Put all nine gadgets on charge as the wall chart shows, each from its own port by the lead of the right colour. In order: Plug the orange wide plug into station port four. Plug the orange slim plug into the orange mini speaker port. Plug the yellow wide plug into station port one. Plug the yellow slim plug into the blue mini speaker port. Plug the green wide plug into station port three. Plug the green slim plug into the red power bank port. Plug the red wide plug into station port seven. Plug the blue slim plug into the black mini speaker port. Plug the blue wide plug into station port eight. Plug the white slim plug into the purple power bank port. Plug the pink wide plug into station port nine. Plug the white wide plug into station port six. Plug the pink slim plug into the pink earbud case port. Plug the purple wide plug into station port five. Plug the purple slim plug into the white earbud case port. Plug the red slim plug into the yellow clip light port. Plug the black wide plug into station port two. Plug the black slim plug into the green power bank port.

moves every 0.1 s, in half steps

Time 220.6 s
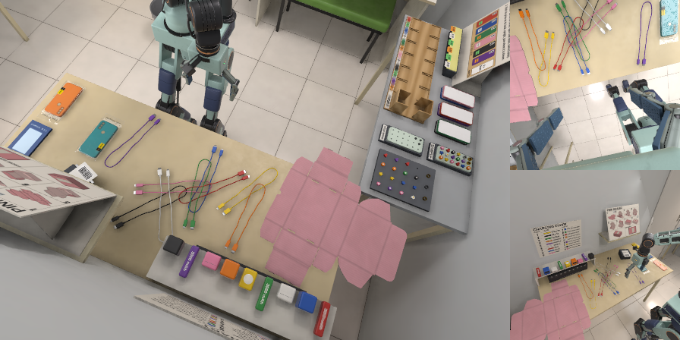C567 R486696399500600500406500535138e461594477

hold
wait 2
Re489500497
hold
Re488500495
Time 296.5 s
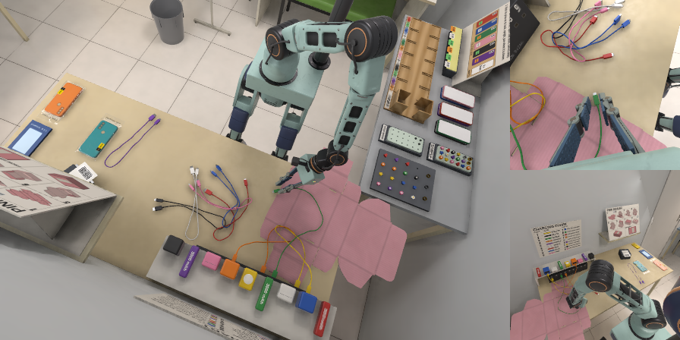C567 R555764342452587487475501597022e582622386

R500510500502498499500
R501510502
R501510502500498500500
R503508501
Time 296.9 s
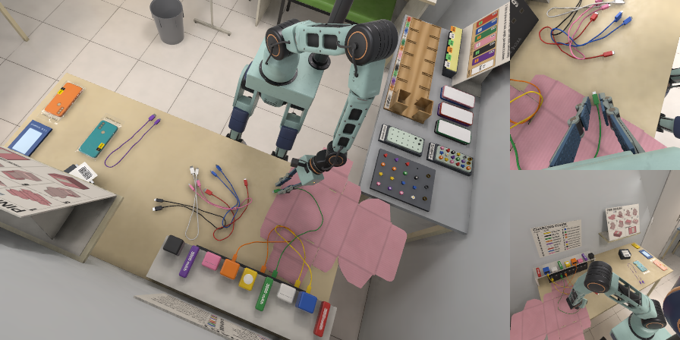C567 R555766342452587487474500597022e583624385

R503508501500498500500
R500508500
R500510500
R500510500
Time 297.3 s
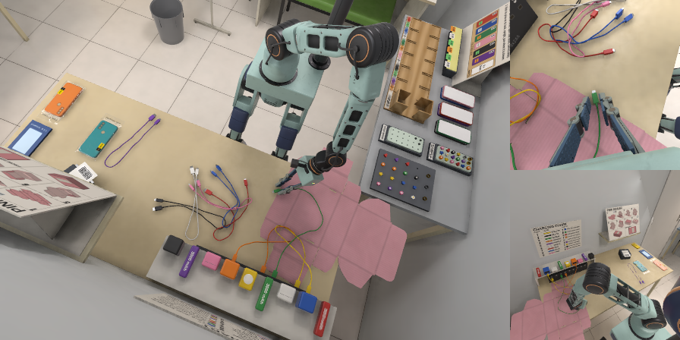C567 R556768342452587487473500596022e585625384

R498510501
R497508499
R500508500
R502510499
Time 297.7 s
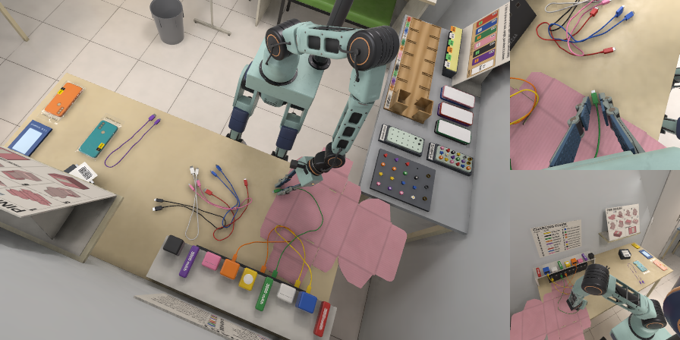C567 R555769342452587487473500596022e586627383

R500500500
hold
R500500500
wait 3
R500500500500500500478
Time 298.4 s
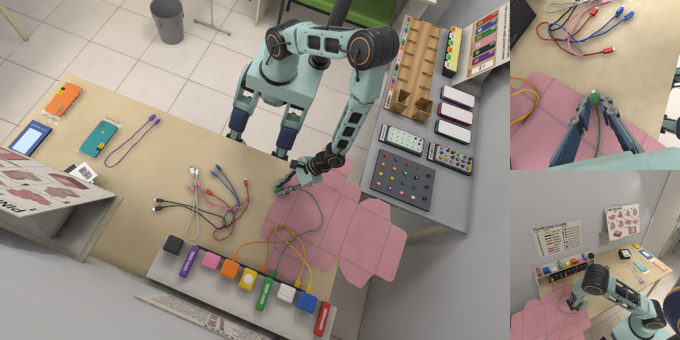C567 R555769342452587487473500596022e586627383

hold
hold
hold
hold
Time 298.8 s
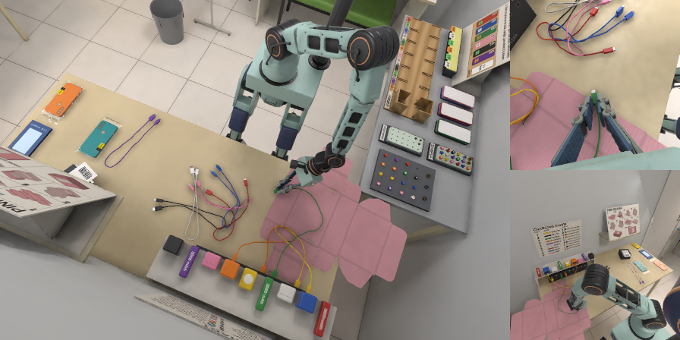C567 R555769342452587487473500596011e586627383

hold
hold
hold
R502474496
R505444493
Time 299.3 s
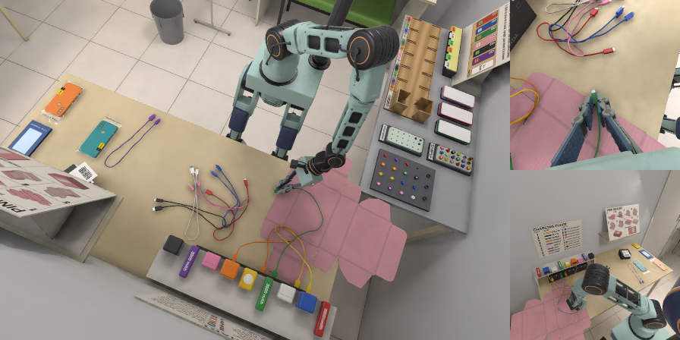C567 R556767342452587487473500596011e585625384

R505412488501496502500
R505392485501490502500
R511378480501480502500
R514378471499472503500
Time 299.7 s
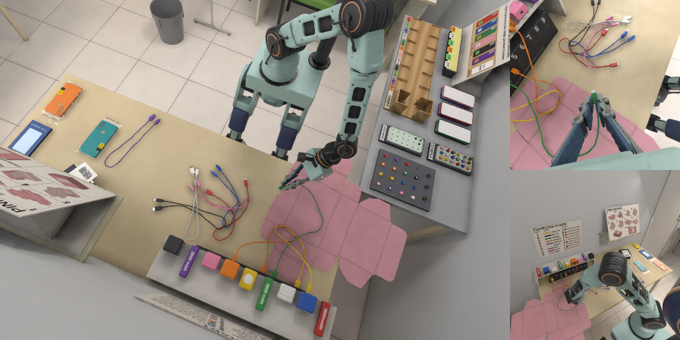C567 R557745338453587482465500594011e575611396

R521396449500468504500
R532416424500468504500
R542454402499468505500
R549488389498466504500
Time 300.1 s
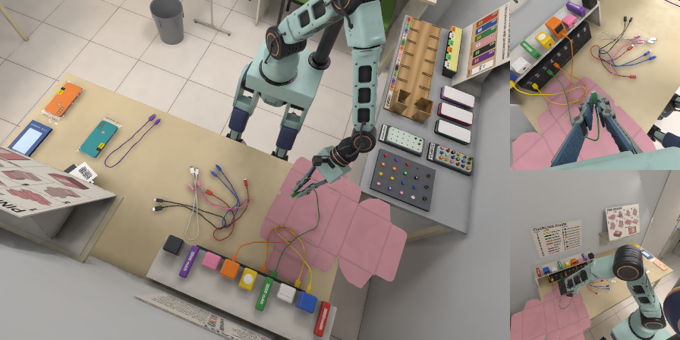C567 R564727323457585471444499583011e570606401

R553516384498464504500
R552530387497464502500
R553534384494464501500
R553532384494464501500e508556438
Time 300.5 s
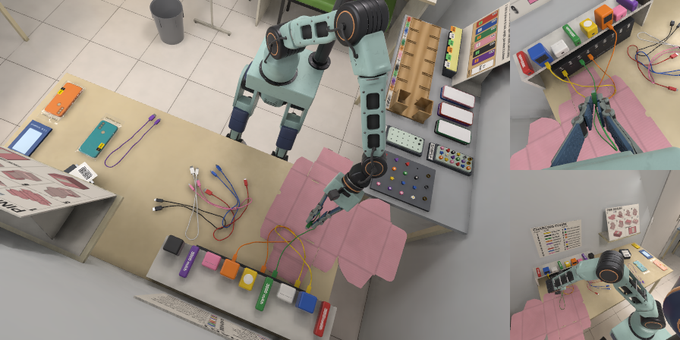C567 R576732299464584460425499566011e574616388

R550530383496464500500
R548528382496466500500
R544522380496468500500
R536516382496472500500
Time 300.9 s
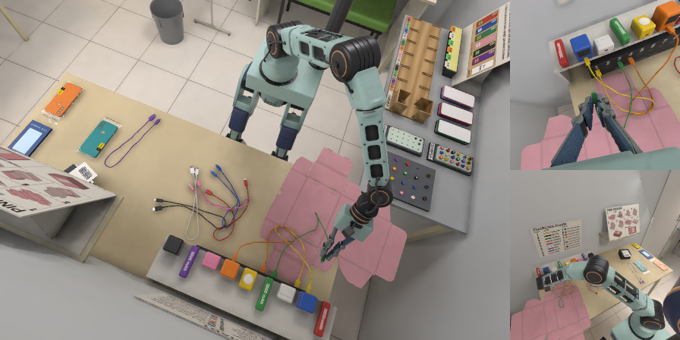C567 R586737274473583451411499546011e574631374

R520512387496482500500
R506512399497490499500
R498510432
R493506465
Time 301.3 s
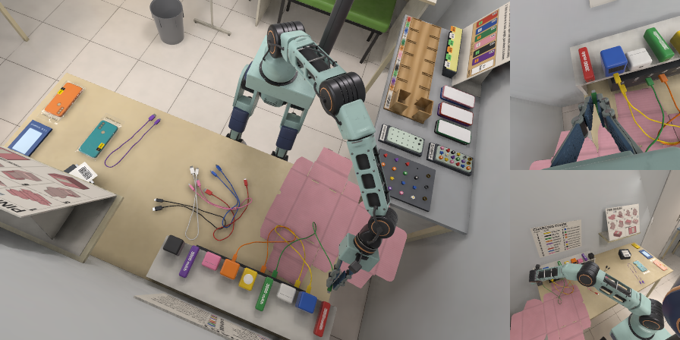C567 R588740253478583449408499538011e571648363

R495500480
R495502484
R494504490
R497502495
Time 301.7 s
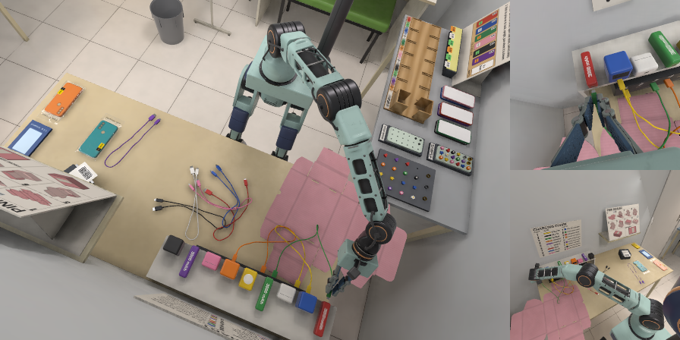C567 R587740250478583448407499538011e571651362

hold
R501500497
hold
hold
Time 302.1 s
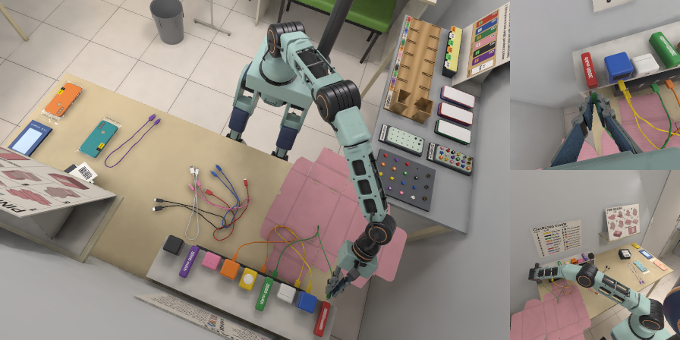C567 R587740249478582448408499538011e571652362

hold
hold
R496500498
R495500496497500499500
R494500497
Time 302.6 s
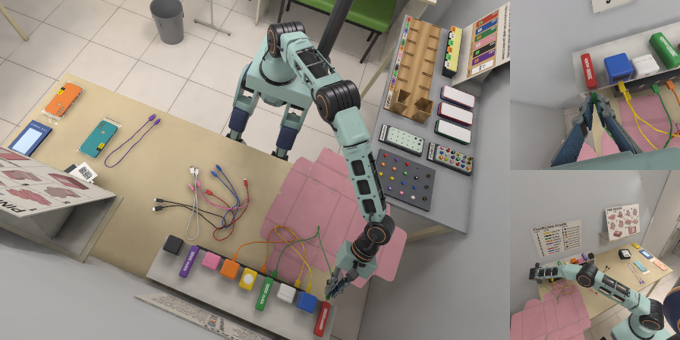C567 R587740249478582447408500538011e571652362

R495500496
R496498493
R496500493
R495500491
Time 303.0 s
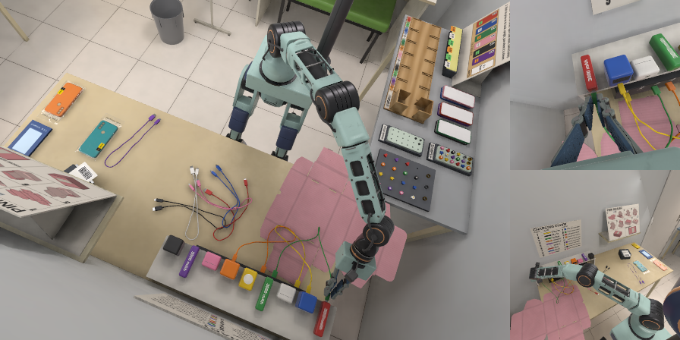C567 R586740248478582447408500538011e570652361

R493500488
R494500485
R492500486
R491502484
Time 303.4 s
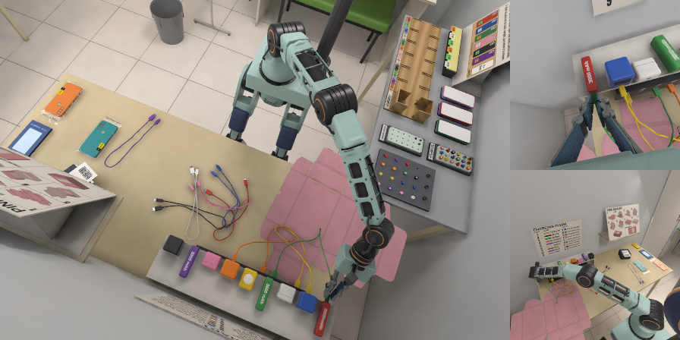C567 R586740246479582448407500538011e570654360

R491502484
R491502480
R499504498500500500500
R499502498
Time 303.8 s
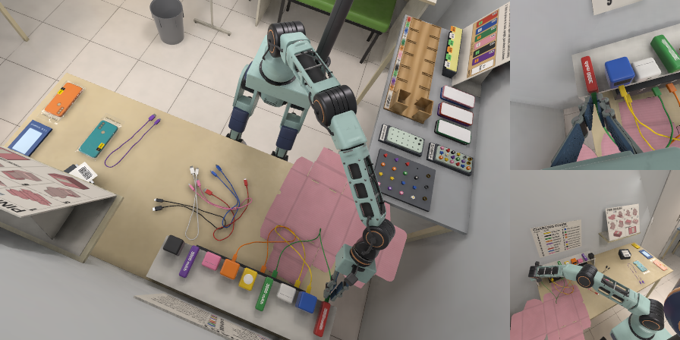C567 R586740246479583448407500538011e570655360

R497502499498500501500
hold
hold
hold
R496502498498500501514
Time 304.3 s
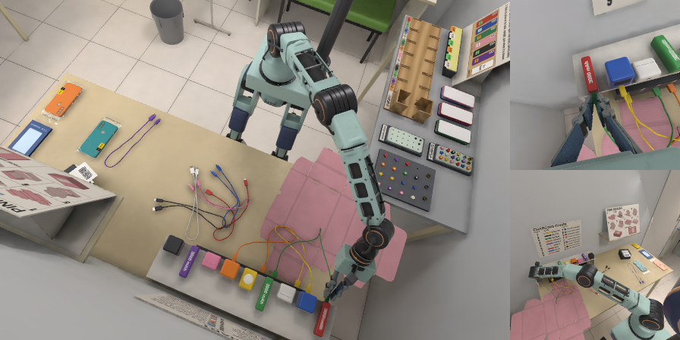C567 R586740246479583448407500538011e570655360

R496502498498500501511
hold
hold
R502498503
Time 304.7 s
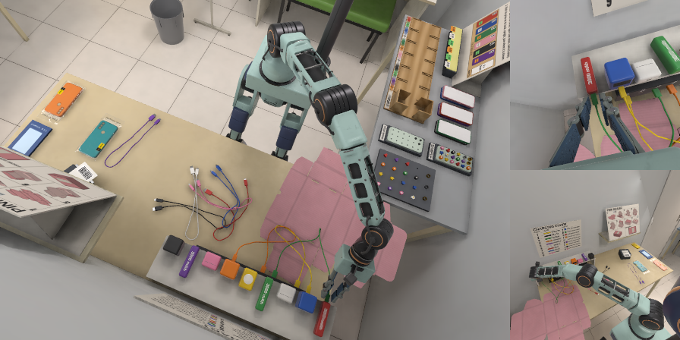C567 R585740246478582447407500538022e570654360

R506488515
R511476526
R507476528
R495486524500502500500
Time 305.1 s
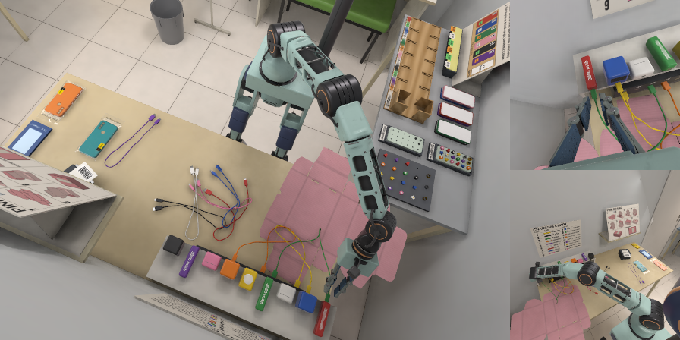C567 R587736251478582447407500538022e570647363

R469486543500506500500
R444480574502512499500
R419480588501526497500
R407494584502538499500
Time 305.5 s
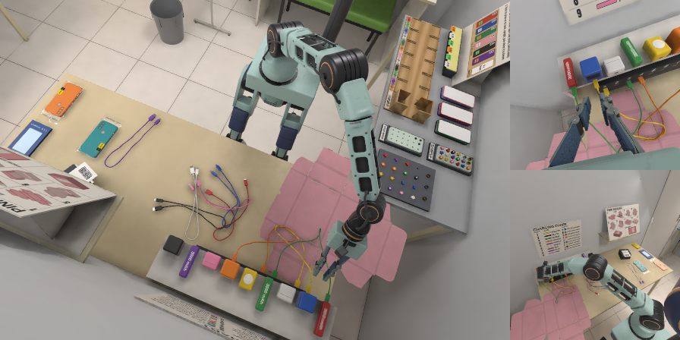C567 R576732264474582449412501547022e568632371

R401502580503546498500
R401502580503550498500
R399502581503554498500e484476516
R401502580503552498500
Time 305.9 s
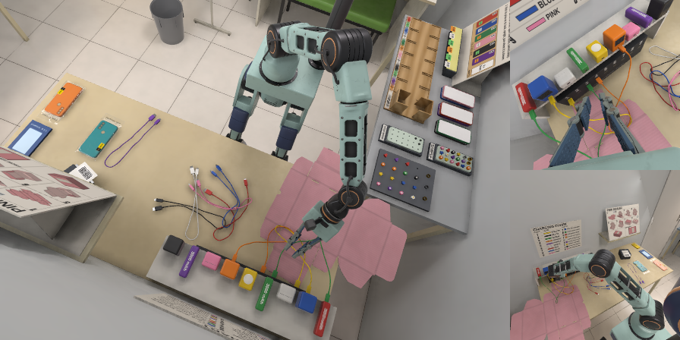C567 R554733281459583462434502575022e566623377

R401500580503552498500
R398500584503554498500
R400502583503552498500
R401502580502552499500
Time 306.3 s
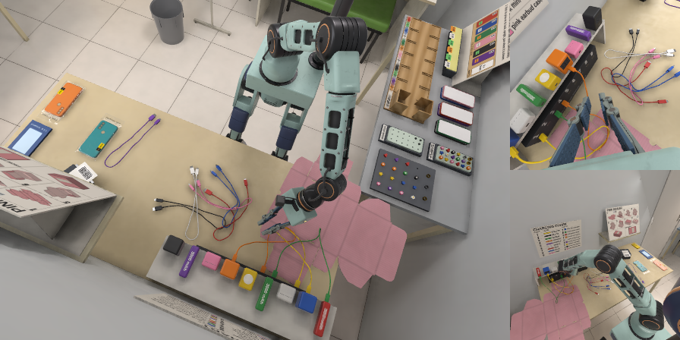C567 R532733299450584481467502594022e562619380

R403502579502552499500
R404502581501552497500
R402500582501552497500
R402502582501550497500
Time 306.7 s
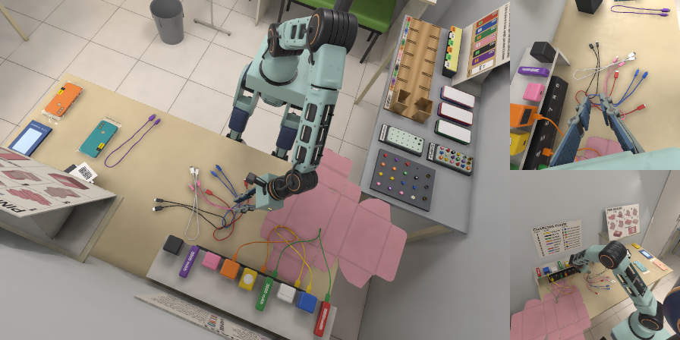C567 R510733316448585501505502600022e555616382

R404508578501550497500e451500496
R408520576501550497500
R427552561501546497500
R451588542500540500500
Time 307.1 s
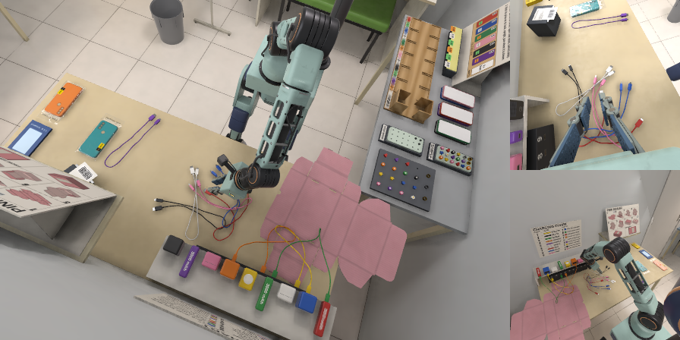C567 R491739332454587519541501591022e545619379

R474606519500530500500
R491600505500516500500
R500576500500506500500
R502550499
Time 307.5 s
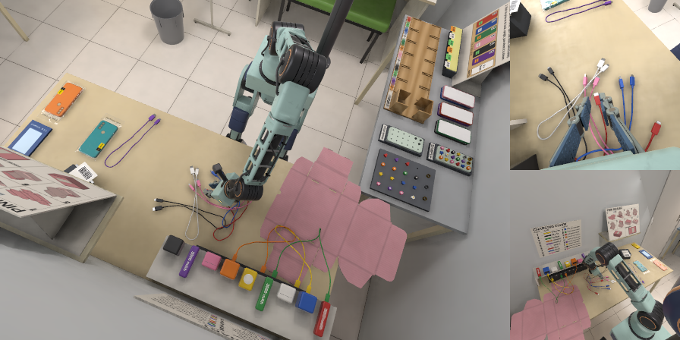C567 R487760334458587527555500584022e543633367

R499528498
R500514500
R500506500
hold
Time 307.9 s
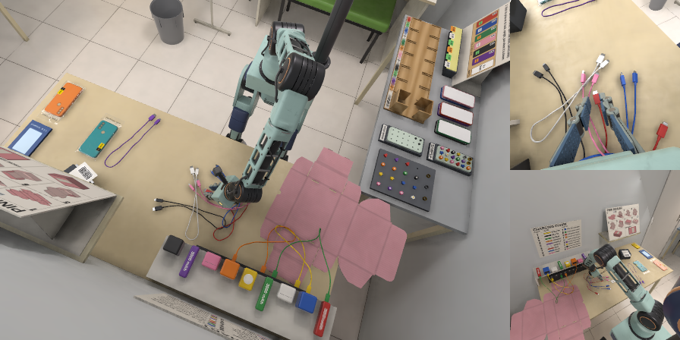C567 R487764334458587527555501584022e543636366

hold
hold
R500504500500498500500
R501508502500496500500
R502510503500496500500
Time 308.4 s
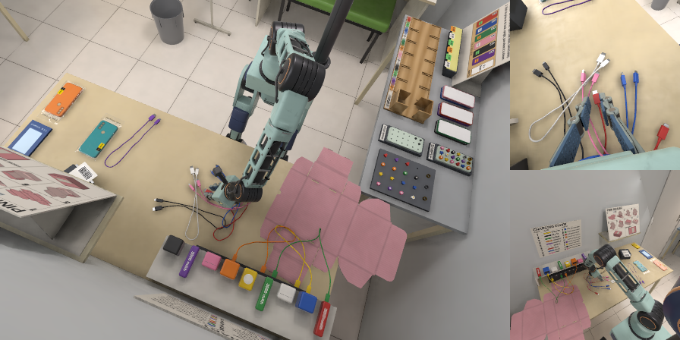C567 R487765335458587526553501585022e543636366

R502510503500496500500
R501510502500496500500
R501510502500496500500
R501510502500496500500
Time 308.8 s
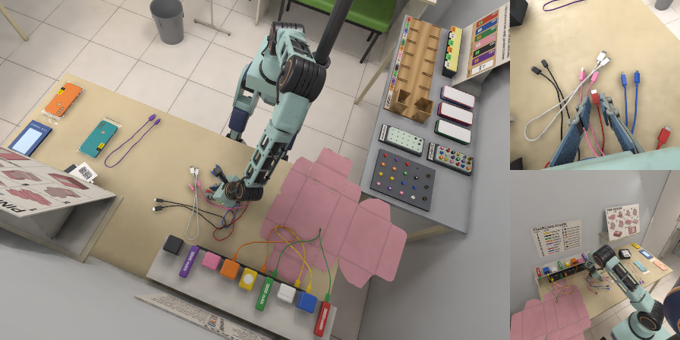C567 R488767335457587525551501586022e543637365

R500510500
R500512500
R500512500
R500510500
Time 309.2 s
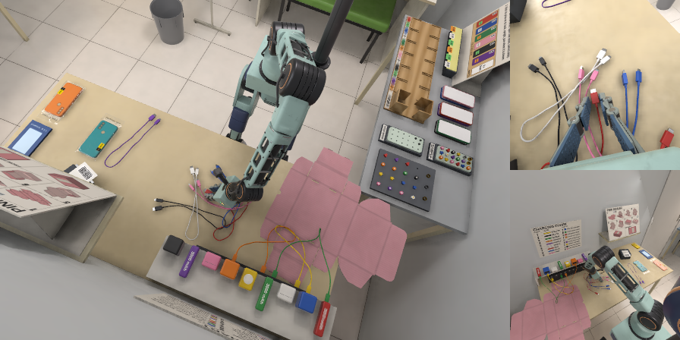C567 R488770335457587524550501587022e544638364

R500510500
R500512500
R500500500
hold
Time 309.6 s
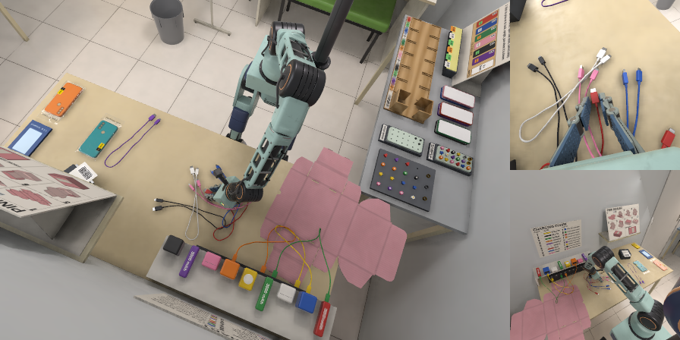C567 R488770335457587524550501587022e544639364

hold
hold
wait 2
R500500500500500500478
hold
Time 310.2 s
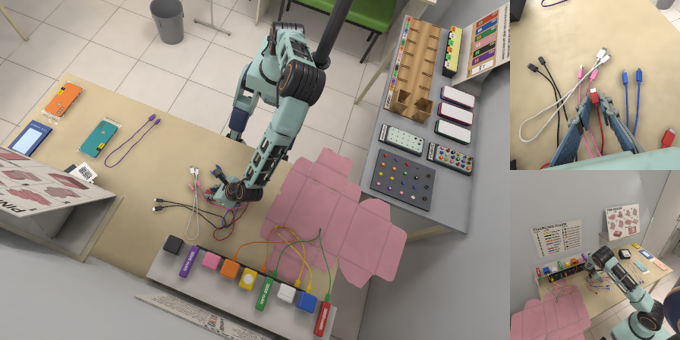C567 R488770335457587524550501587019e544639364

hold
hold
hold
hold
hold
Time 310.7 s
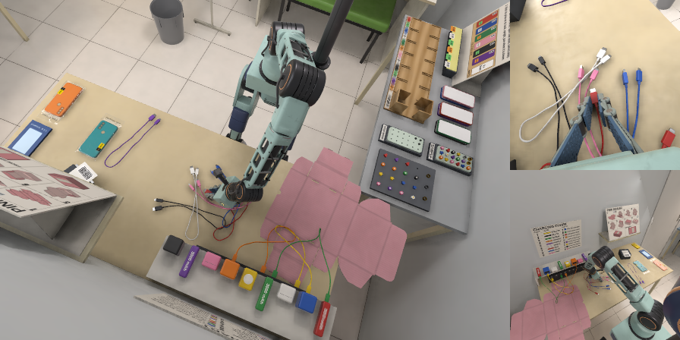C567 R488770335457587524550501587015e544639364

hold
R502478496500494500500
R506454490502484499500
R517444477502466499500
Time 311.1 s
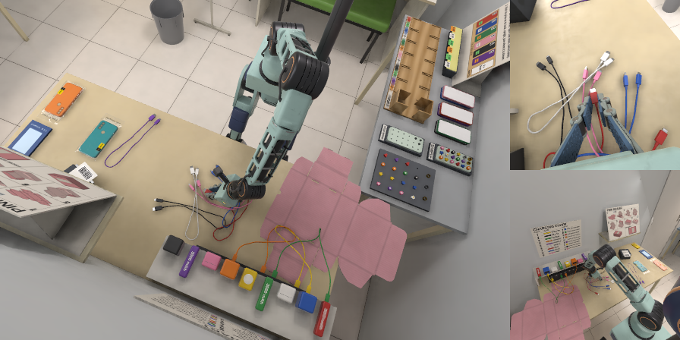C567 R489764333455587521542500591015e545635366

R526450464502448499500
R532462459500438500500
R534472459500432500500
R534480459501430502500
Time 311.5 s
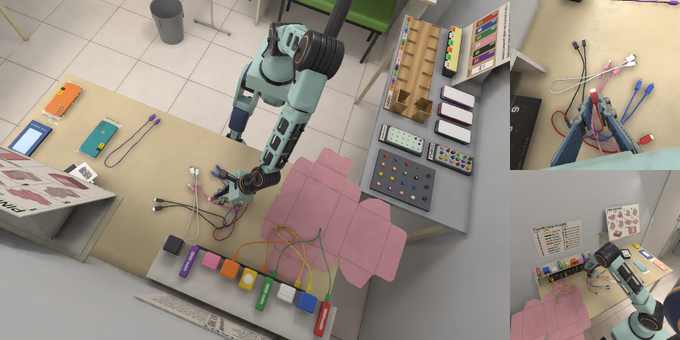C567 R496756325451587498495500600015e551625373

R535484457500428500500
R534488455500430500500
R531494450502430499500
R533498437502428499500
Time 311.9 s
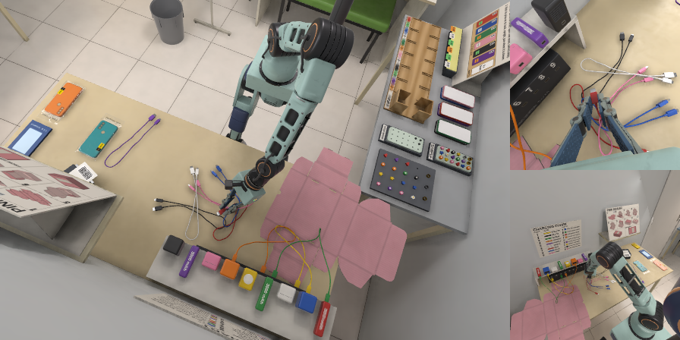C567 R503754314459587473444499583015e555621377

R531504426500428500500
R527510419499430498500
R523516420499434498500
R513518419499452498500
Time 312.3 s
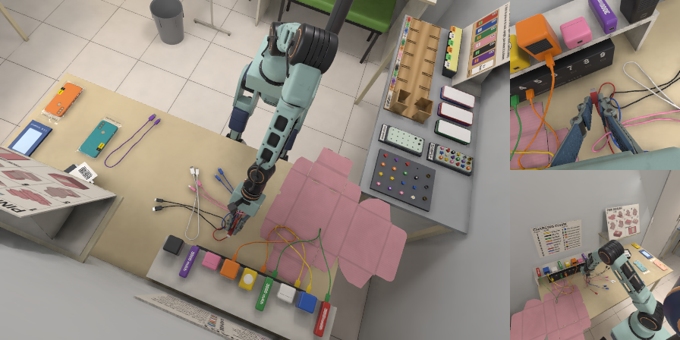C567 R509757297477587457411499546015e547623375

R505514421500472500500e383530489
R496504442499490498500
R494500466
R499500482
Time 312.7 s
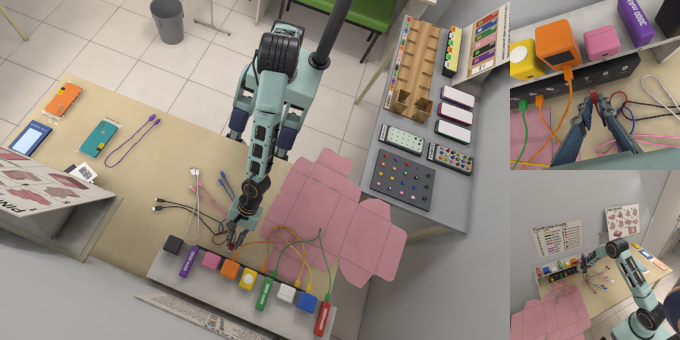C567 R509758286481587455408500539015e528628373

R499502487498500501500
R498502489
R500500493
hold
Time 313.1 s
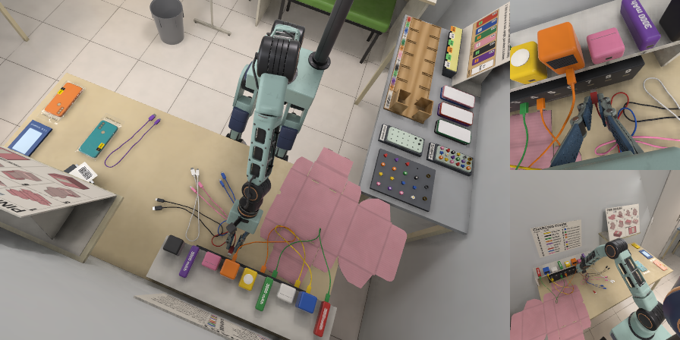C567 R509758284481587454408500539015e528629372

R499500498
hold
hold
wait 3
R500500496
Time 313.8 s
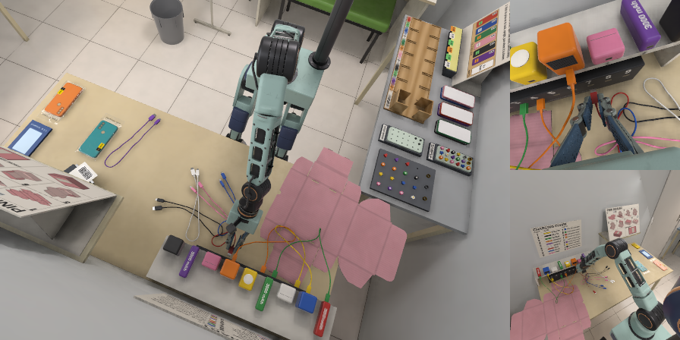C567 R509758284481587454408500539015e528630372

R499500494500498500500
R498500492
R498498492
R497500490
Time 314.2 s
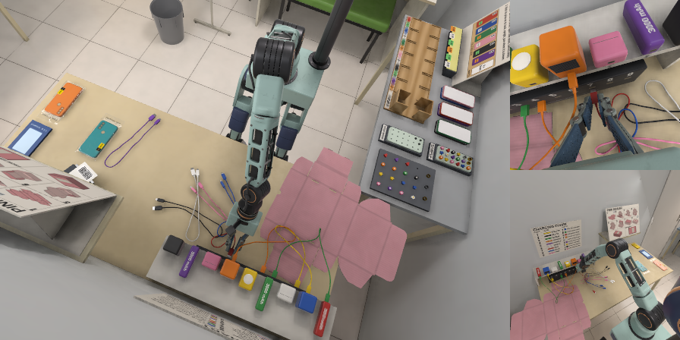C567 R509758282481587454407500538015e526630372

R497500490
R495500491
R496500489
R495500487
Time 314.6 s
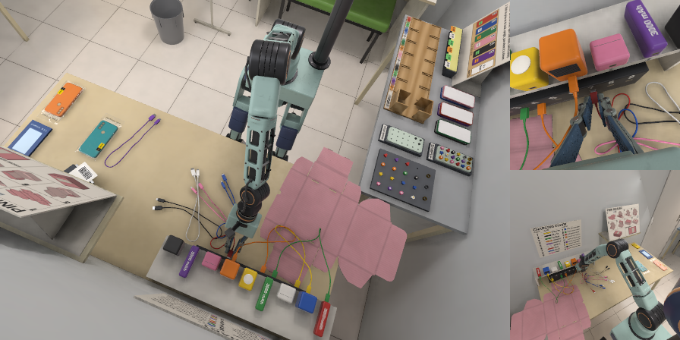C567 R508758281481587454407500538015e524632372

R494500485
R493500483
R491500480
R492500482
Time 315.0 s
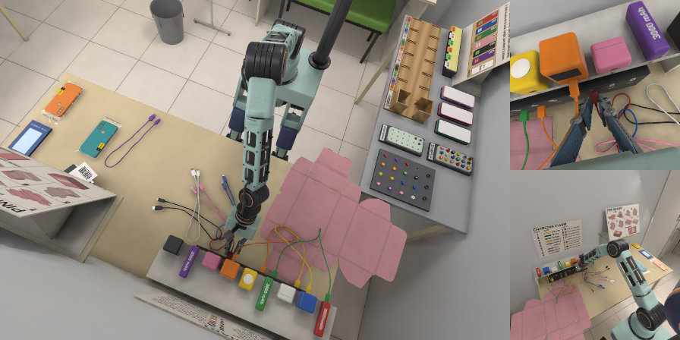C567 R508758280481587455407500538015e522633371

R491500480
R499502498498500501500
hold
hold
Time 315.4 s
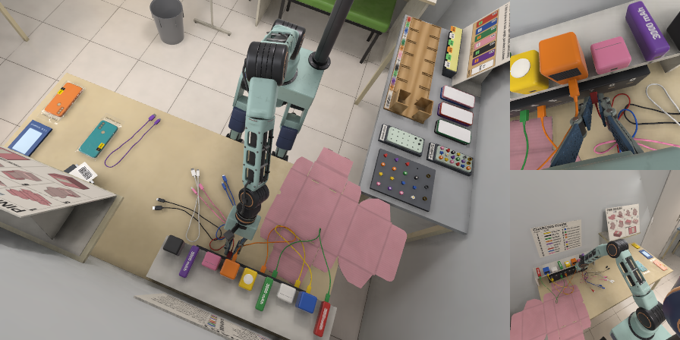C567 R508758280481587455407500538015e522633371

R499500498500500500500
hold
hold
R499500498498500501514
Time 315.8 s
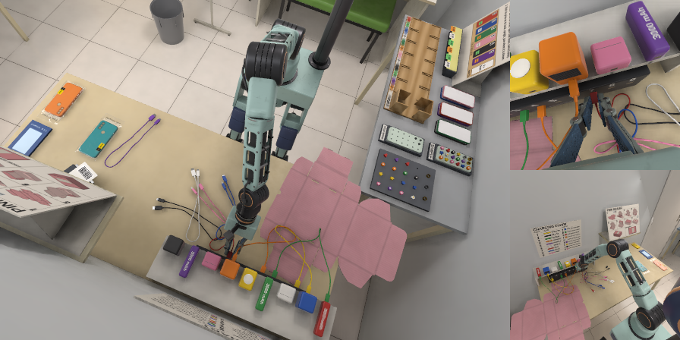C567 R508758280481587455407500538015e522633371

R499500498498500501507
hold
hold
R505494509
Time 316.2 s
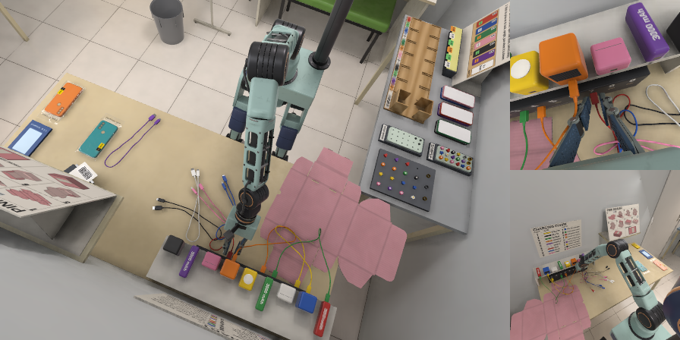C567 R508758280481587454407500538022e523633371

R514480529
R522460550
R527440567
R532424576502506499500
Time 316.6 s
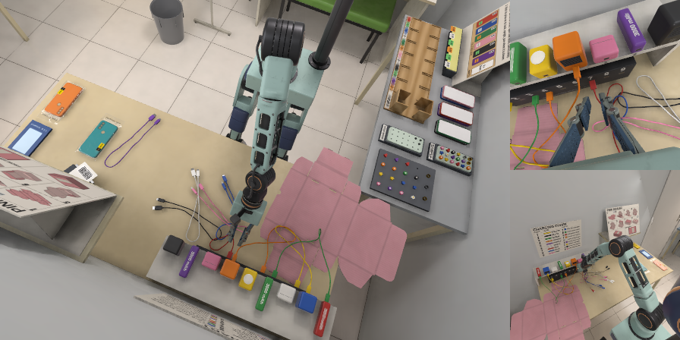C567 R513748291481587454407500538022e530622378

R533412578502516499500
R522424575503532498500
R501456573505556497500e524462546
R484488572506570494500e522484518
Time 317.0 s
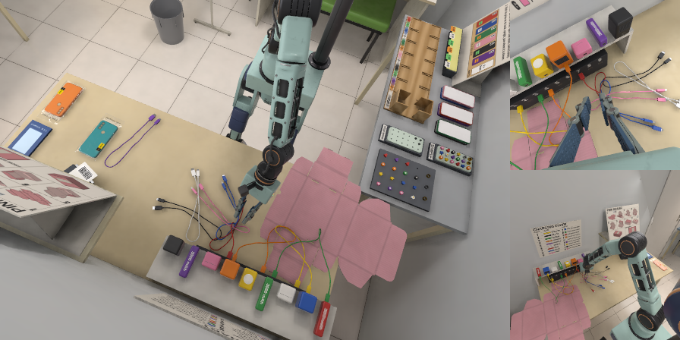C567 R515734308470588463423501564022e537608392

R475504572506576494500e520496502
R470508573504576495500e515502494
R470512573504578495500e508506491
R470512573503578494500e500508488
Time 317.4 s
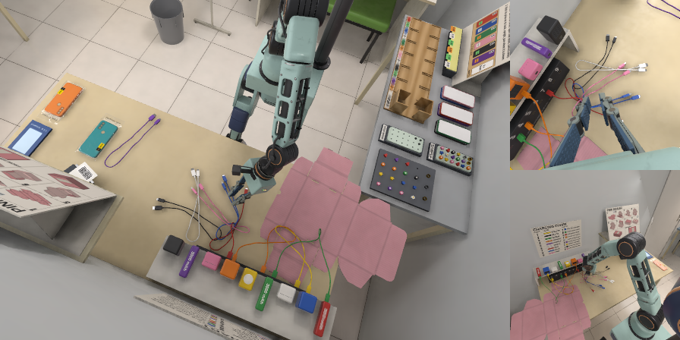C567 R509736323459590486470501595022e540608392

R472514572503576494500e496508489
R470514573501576495500e490508490
R474514571500576496500
R473514569499574494500
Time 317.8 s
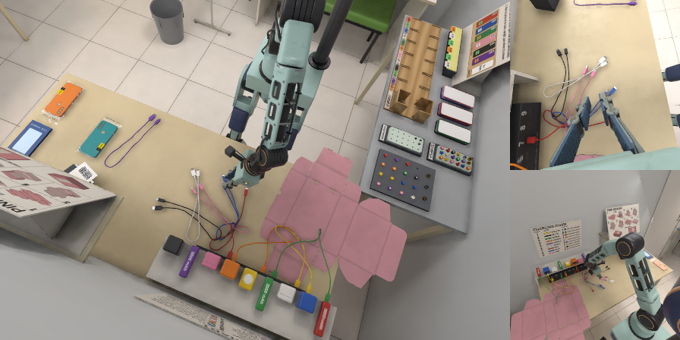C567 R503739338462592509527501596022e538609390

R474520566499572494500
R474530563499574494500
R480544553497574495500
R485562541498568497500
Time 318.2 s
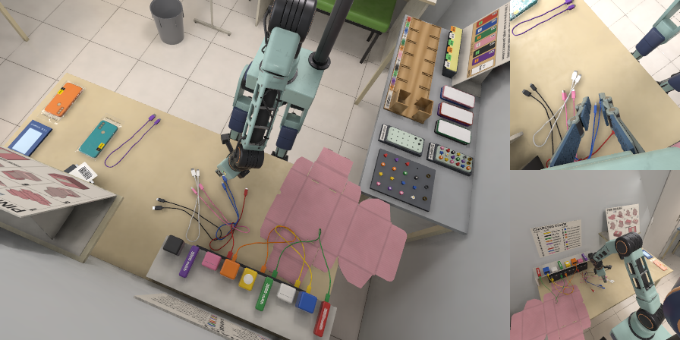C567 R497747351476594525574501568022e533613387

R492578526498554497500
R495578512499536498500
R498560504498516501500e480536470
R498536501498504501500e488520484
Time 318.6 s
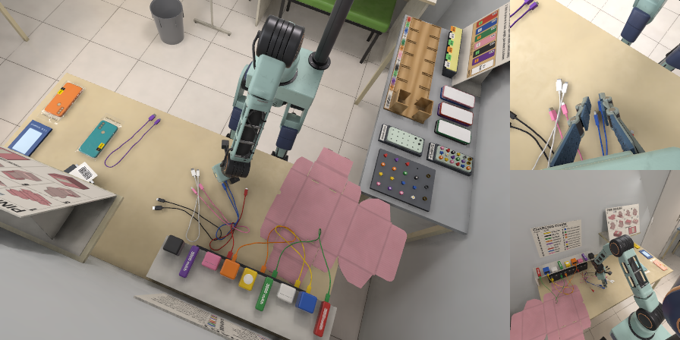C567 R496762353483594529587500549022e528622378

R501520502
R502510499
hold
hold
hold
